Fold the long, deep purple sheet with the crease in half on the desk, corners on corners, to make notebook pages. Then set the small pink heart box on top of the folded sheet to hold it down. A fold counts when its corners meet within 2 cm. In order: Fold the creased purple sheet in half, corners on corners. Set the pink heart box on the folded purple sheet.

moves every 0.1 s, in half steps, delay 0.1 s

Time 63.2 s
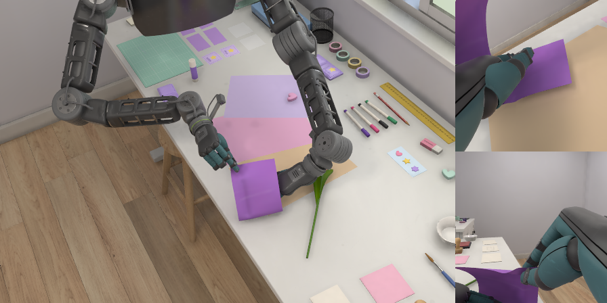C545 R473772506559562448486445418000t514539625i517552626m506543568r490541561e358762568 L502808507481598509590514540031t555396574i527355595m505346601r483354596e518740593

R507546549486500502500
R508548550484500503500 Lr499502502
R508550543e505524519 Lm499502503
R507548533494500500500e504518515 L500504503502500499500r499503503
R504544523 Lm499503503
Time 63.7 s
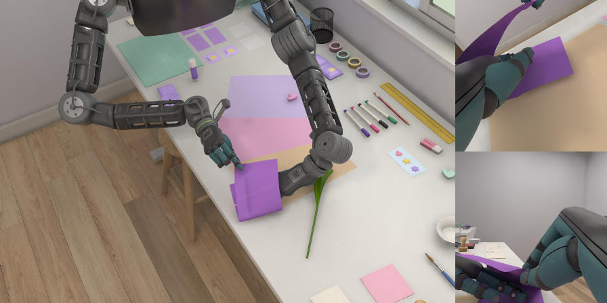C545 R475784517558557442487436424000t514539625i517552626m506543568r490541561e359769573 L502808507481598509590514540031t555396574i527355595m504345600r483354596e518741593

R503542519500500500500 Lm499501501r499503503
R502536514 Lm500502502
R502530512 Lm500503503r499503503
R502528509 Lr500503504
R501526507
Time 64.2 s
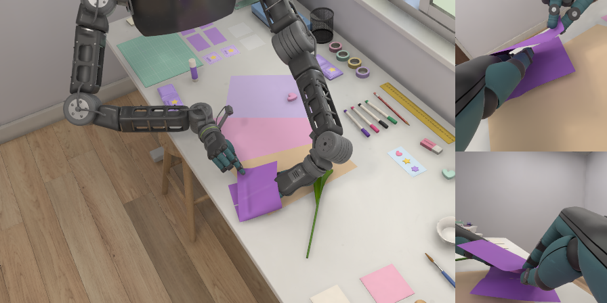C545 R476793521558557442487436425000t514539625i517552626m506543568r490541561e361772576 L502808507480598509590515540031t555396574i527355595m504346601r482355597e518741593

R500516506 Lm500503503
R500506503
Lm499503503
hold
Lm499503503r499503503
hold
R500498500
hold
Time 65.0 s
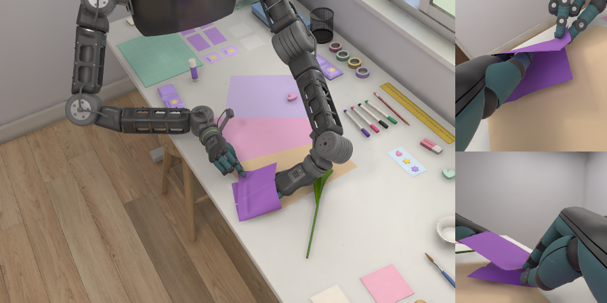C545 R476796521558557442487436424000t514539625i517552626m506543568r490541561e361773577 L502808507480598509590515540030t555396574i527355595m505347602r482355597e518741593

hold
R499500498500498500500 Lm499502504
R495500497500490500500
R489502491500482500500e468476487
R484502484500474500500e457466483
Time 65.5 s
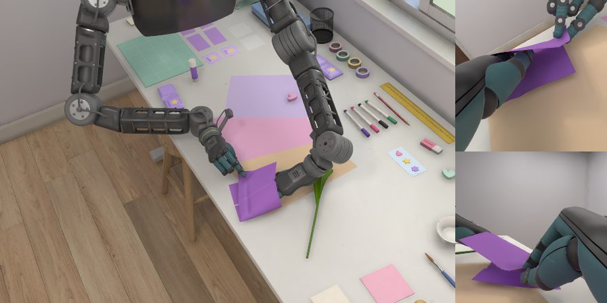C545 R475796521561557444491436424000t514539625i517552626m506543568r490541561e358771576 L502808507480598509590515540031t555396574i527355595m504346602r482355597e518741593

R480502480500470500500e453464484 Lm499503503
R484502484500474500500e460470489
R487502490500480500500
Lm500503502
R499500498500496500500 Lm500503502r499501502
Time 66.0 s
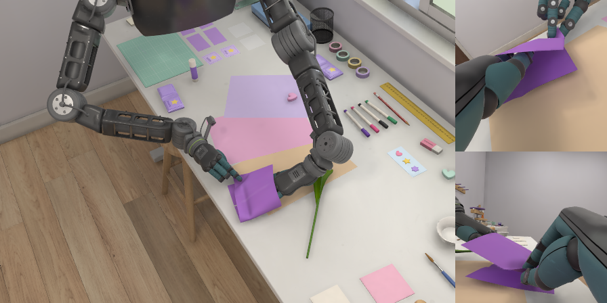C545 R472796518571557458507436424000t514539625i517552626m506543568r490541561e349764573 L502808507480598508590516540030t555396574i527355595m504347603r482356599e518740593

R501500502 Lm500503501
L501508504r499501501
Lm499501498r500501501
Lr500500499
Lr500501501
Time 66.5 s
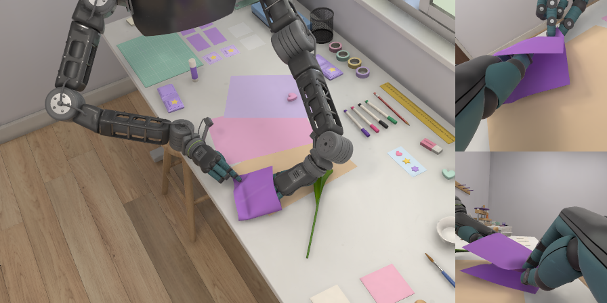C545 R472796518571557459507436424000t514539625i517552626m506543568r490541561e349764573 L502808507480598509590515540030t555396574i527355595m504347601r482354597e518740593

Lm499500501
Lr501503503
Lm499501503r501503504
Lm500502503
Lm500503503r500503504
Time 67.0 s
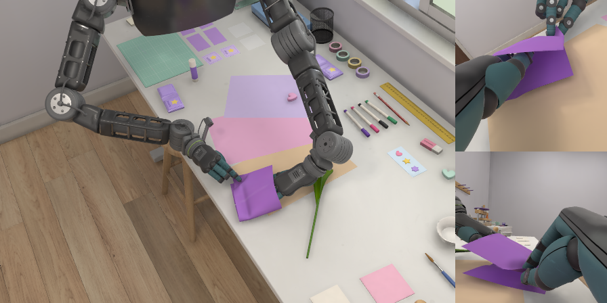C545 R472796518571557459507436424000t514539625i517552626m506543568r490541561e349764573 L502808507480598509590515540031t555396574i527355595m504346601r482354597e518740593

Lm500503503
Lm499502503r500504503
Lm499502504
Lr500503502
Lr500503504
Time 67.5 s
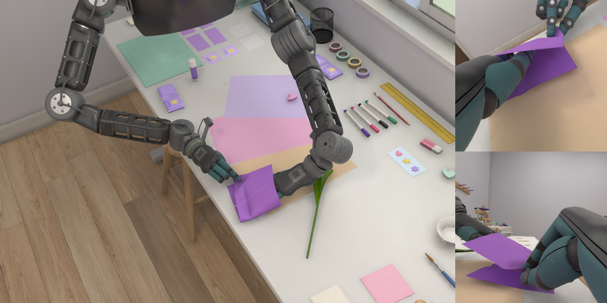C545 R472796518571557459507436424000t514539625i517552626m506543568r490541561e349764573 L502808507480598509590515540031t555396574i527355595m504346601r483356597e518740593

Lm500502502r500504504
Lm500501501
Lm500502501r499503503
R497504497500498500500 Lm501503503r499501502
R496508495
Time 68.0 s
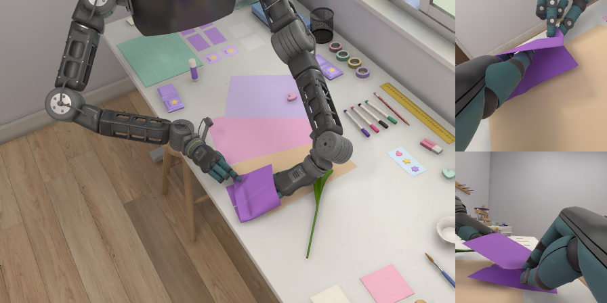C545 R472796517572557459507436424000t514539625i517552626m506543568r490541561e349764573 L502808507480598509590515540031t555396574i527355595m504346601r483355597e518740593

R496510495500498500500 Lr500503504
R499512498
Lm500503503r499503503
L501504504m500503503
L502496506m500503503
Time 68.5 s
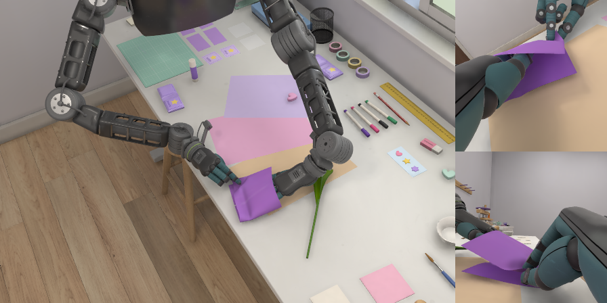C545 R472798517572556460508435424000t514539625i517552626m506543568r490541561e349765574 L502808507480598509590515540030t555396574i527355595m505347602r483356598e518740593

L508486509
L523486518499502496500
L541488523m500499499r500500501
L556494529496502495500m500498498r500498499
L563494531495502494500m500498498r500498498e557524541
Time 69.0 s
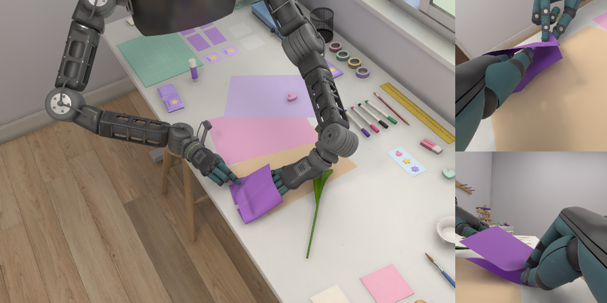C545 R472798517572556460508436424000t514539625i517552626m506543568r490541561e349765574 L509805511483598508591513539030t555396574i527355595m505348603r482356599e528749601

L568490532494504490500r501499498
L570482530494506484500m500499499r501500499
L566466526493506482500r501500500
L558454519493506485500r500501500
L539436506492504494500r499497496
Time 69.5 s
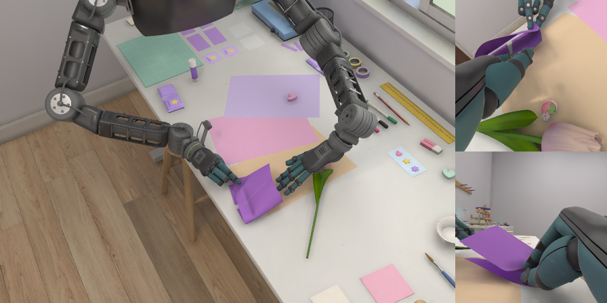C545 R472798517572556460508436424000t514539625i516552626m506543568r490541561e349765574 L527799518496600502594503534030t555396574i527355595m505347602r483359602e542751610

L517422496493502504500
L497432490492502509500
L488452489495502509500r500496495
L488476492498500507500
hold
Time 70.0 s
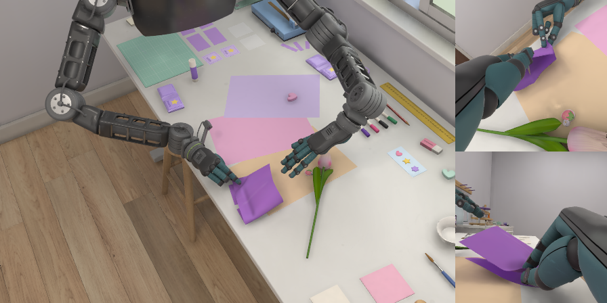C545 R472798517572556460508436424000t514539625i516552626m506543568r490541561e349765574 L527784516491600496594510533030t555396574i527355595m505347602r483358602e543748609

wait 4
L498502501
hold
hold
hold
L488502505501492502500
L475506508503482503500
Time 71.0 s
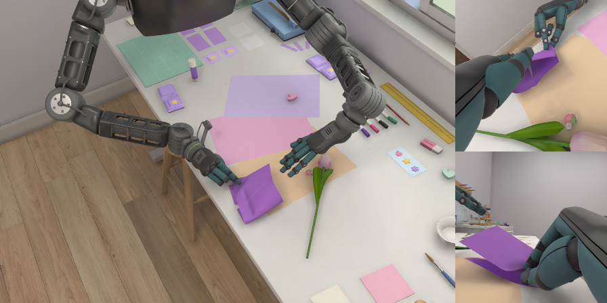C545 R472798517572556460508436424000t514539625i516552626m506543568r490541561e349765574 L527784516490599497594510533030t555396574i527355595m505347602r483358601e544749610

L462510514504472505500
L456510516505464506500
L450510518504462507500
L450510515504460507500e511538548
L450512515505462506500
